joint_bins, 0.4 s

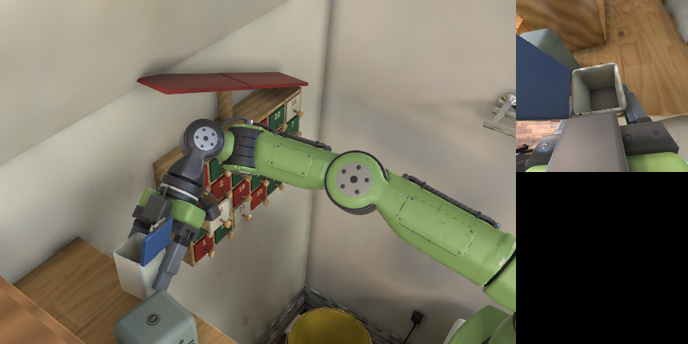R joints 5 75 49 32 -32 76 -50, 548 264 1209, -13 80 -58, 99 10 -9, 60. Torso joints 376. Camera 101 579 1846, 45 -62 -64, -80 -59 0

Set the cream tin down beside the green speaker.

105 132 105 123 127 113 117 135 128
